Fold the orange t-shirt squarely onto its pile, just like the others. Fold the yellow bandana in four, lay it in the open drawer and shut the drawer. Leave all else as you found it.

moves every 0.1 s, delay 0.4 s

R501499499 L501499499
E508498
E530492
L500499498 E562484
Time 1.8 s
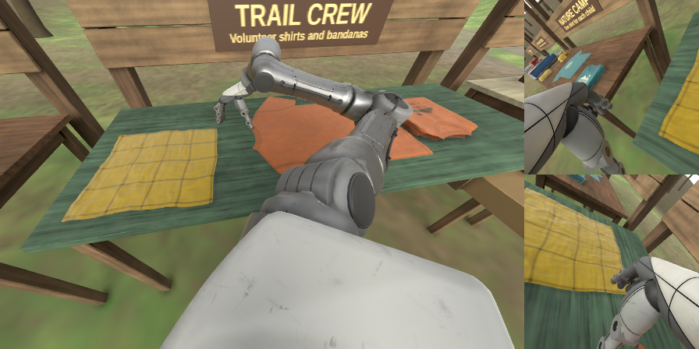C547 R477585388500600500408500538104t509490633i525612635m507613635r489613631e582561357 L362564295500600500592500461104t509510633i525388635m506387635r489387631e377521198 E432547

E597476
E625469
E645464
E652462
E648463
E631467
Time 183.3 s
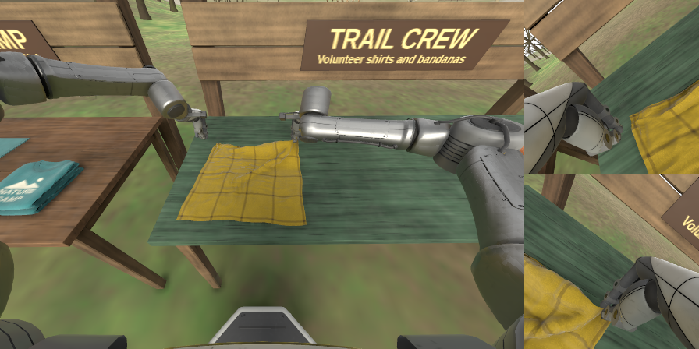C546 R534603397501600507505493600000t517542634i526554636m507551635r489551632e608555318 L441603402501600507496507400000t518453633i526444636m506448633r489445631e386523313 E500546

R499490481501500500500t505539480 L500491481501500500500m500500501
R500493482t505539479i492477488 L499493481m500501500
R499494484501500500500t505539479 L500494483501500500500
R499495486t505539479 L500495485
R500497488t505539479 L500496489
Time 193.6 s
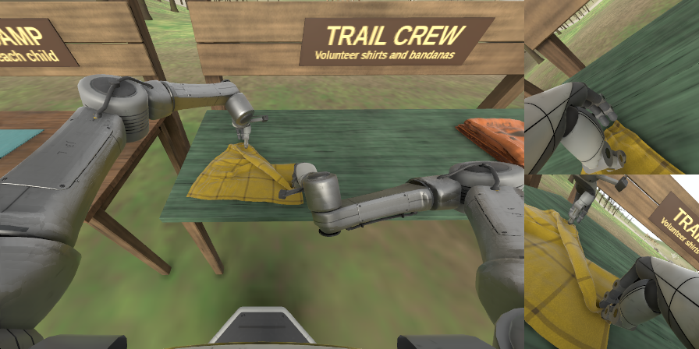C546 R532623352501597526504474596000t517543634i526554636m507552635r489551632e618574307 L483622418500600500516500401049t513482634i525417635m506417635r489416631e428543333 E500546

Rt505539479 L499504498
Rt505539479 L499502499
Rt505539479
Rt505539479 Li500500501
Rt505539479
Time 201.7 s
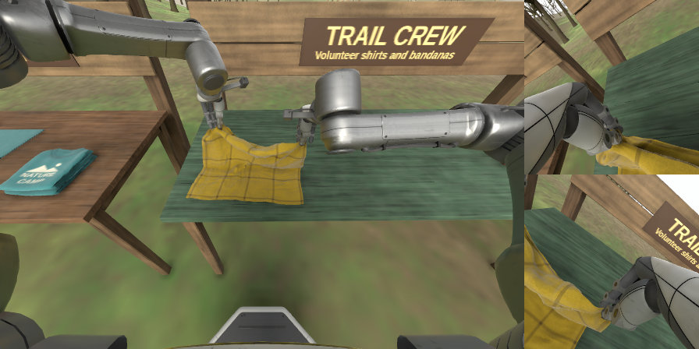C546 R532581364500599512504488599000t517543634i526554636m507552635r489551632e618542311 L463582389500600500540500408000t518455634i526444636m505446635r489449632e402509317 E500546

R500481499498500500500t505538479e496486500 L492481488500496500500t505463480
R500481500498500500500t505538479e496487500 L492481488499497500500t505463480
R500481499t505538479 L492481488499497500500t505463480
R500481499498500500500t505538479 L492481488500497500500t505463480
R500481499t505538479 L492481488500496500500t505463480e497489491
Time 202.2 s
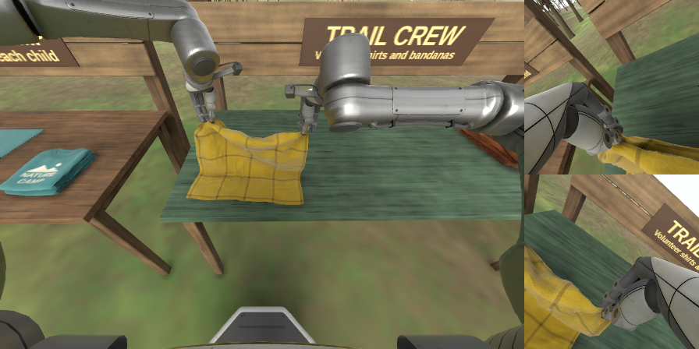C546 R532570364500600507504493600000t517543634i526555636m507552635r489551632e617533310 L458571383500600501546501411000t518455634i526444636m505446635r489449632e397502311 E500546

R499482499498500500500t505538479 L492481488500496500500t505463480
R500483499498500500500t505538479 L492480488500496500500t505463480
R500483500498500500500t505538479 L493482488500497500500t505463480
R500484500t505538479 L494484489499497501500t505463480
R500487499499500500500t505538479 L494486490t505463480
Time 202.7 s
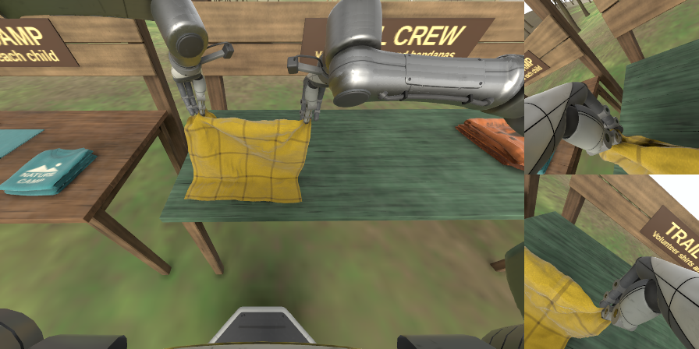C546 R532562364500600504504496600000t517543634i526554636m507552635r489551632e616528310 L454563377500600500551500414000t518455634i526444636m505446635r489449632e395498307 E500546

R500490499t505538479 L496488493500498500500t505463480
R500493499499500500500t505538479 L497492495t505463480
Rt505538479 Lt505463480
R501499499t505538479 Lt505463480
Rt505538479 Lt505463480
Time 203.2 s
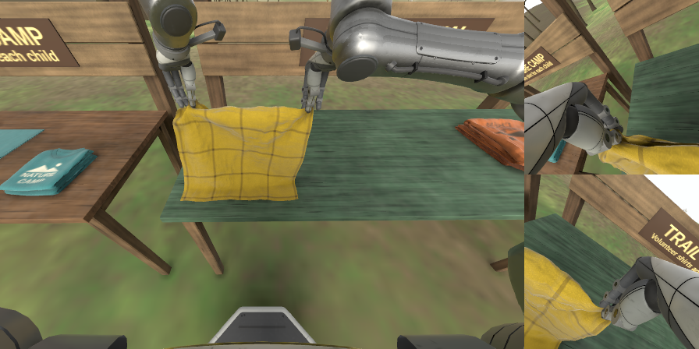C546 R532554364500600501504499600000t517543634i527555636m507552635r489551632e614524310 L450554372500600500555500417000t518455634i526444636m505446635r489449632e392494302 E500546

Rt505538479 Lt505463480
Rt505538479 Lt505463480
Rt505538479 Lt505463480
Rt505538479 Lt505463480
Rt505538479 Lt505463480
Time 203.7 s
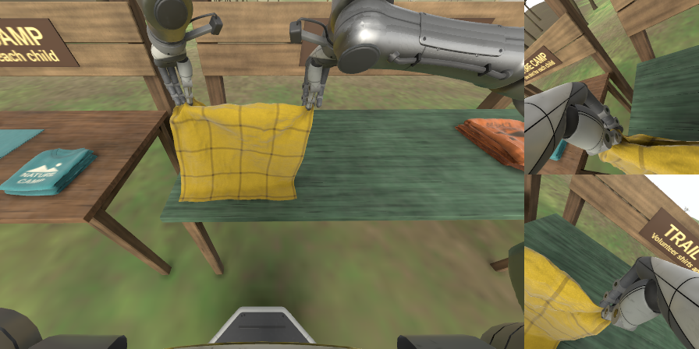C546 R532553364500600500504500600000t517543634i527555636m507552635r489551632e614523310 L450553371500600500556500417000t518455634i526444636m505446635r489449632e392494301 E500546

Rt505538479 Lt505463480
Rt505538479 Lt505463480
Rt505538479 Lt505463480
R500500501t505538479 L499500500t505463480
R499501503t505538479 L498500501t505463480
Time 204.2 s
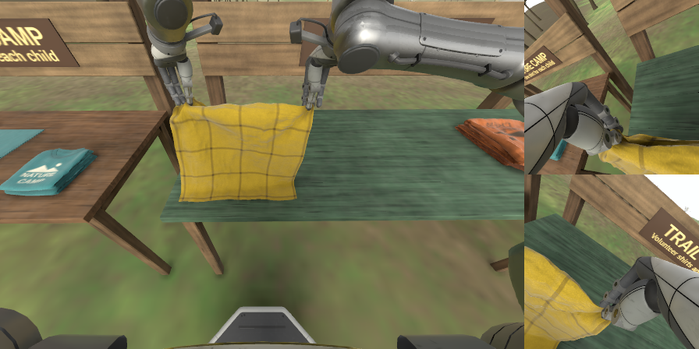C546 R532553364500600500504500600000t517543634i527555636m507552635r489551632e614523310 L450553371500600500556500417000t518455634i526444636m505446635r489449632e392494301 E500546

R499502507t505538479 L497502504t505463480
R498504511500499499500t505538479 L497504506500501500500t505463480
R497506514t505538479 L496506508500502500500t505463480
R497507516500498500500t505538479 L495507509t505463480
R497508516t505538479 L495508510500502500500t505463480
R497509516501498500500t505538479 L495509511t505463480
R497509515t505538479 L495509511t505463480
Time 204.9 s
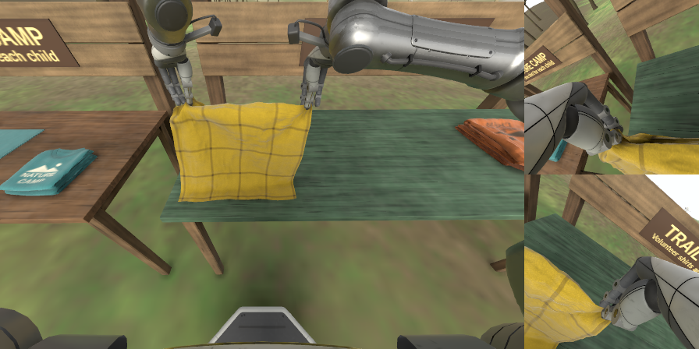C546 R531554368500600500504500600000t517543634i527555636m507552635r489551632e612525312 L449554374500600500556500417000t518455634i526444636m505446635r489449632e391495302 E500546

R497510515500498500500t505538479 L495509511501502501500t505463480
R498510515t505538479 L495510511t505463480
R498511514t505538479 L495511511t505463480
R497512513t505538479 L495511512t505463480
R497512514t505538479 L495512513t505463480
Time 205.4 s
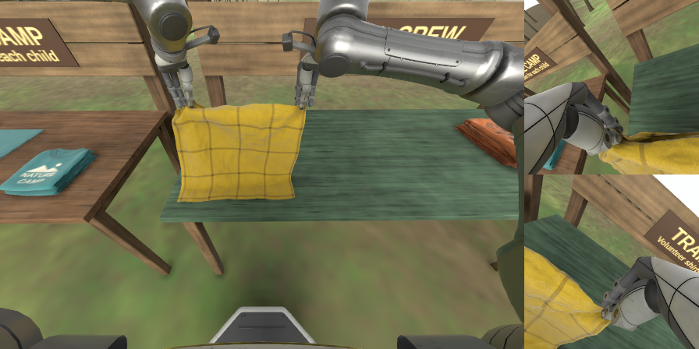C546 R529559377500600500501500600000t517543634i527555636m507552635r489551632e609529315 L447558379500600500554499416000t518455634i526444636m505446635r489449632e391498304 E500546

R497513514t505538479 L495513513t505463480
R498514513t505538479e493506505 L495513513t505463480
R498514513t505538479e495507504 L495514513t505463480
R498514512t505538479 L495515512500500500500t505463480
R499516511t505538479 L497515511t505463480
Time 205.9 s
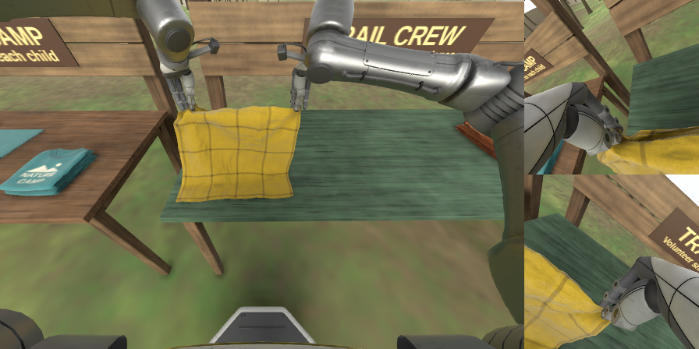C546 R527565384500600499500501600000t517543634i527555636m507552635r489551632e606533318 L445565386500600500552500415000t518455634i526444636m505446635r489449632e392502308 E500546

R500516510t505538479 L497516510t505463480
R501516509t505538479 L498516510t505463480
R501517508t505538479 L499517509t505463480
R502518508t505538479 L499518508t505463480
R502518507t505538479 L499518506t505463480
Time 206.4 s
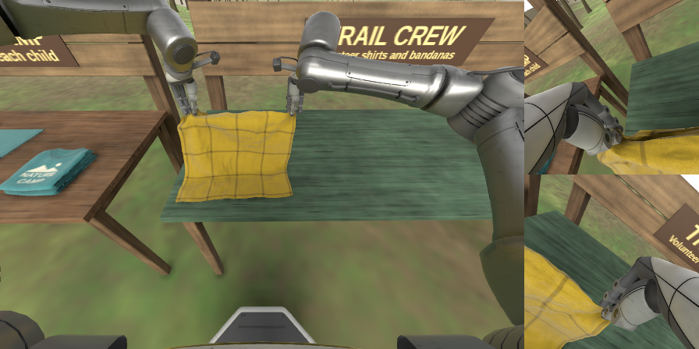C546 R526572391500600499500501600000t517543634i527555636m507552635r489551632e603537320 L443572393500600500552499415000t518455634i526444636m505446635r489449632e394507312 E500546

R501518503501499500500t505538479 L499518502t505463480
R501517497502500500500t505538479 L499517497501500501500t505463480e503505504
R501516491t505538479 L499515491502500501500t505463480
R502515486502500500500t505538479 L499514486503500502500t505463480
R502514483502500499500t505538479 L499513483503500502500t505463480
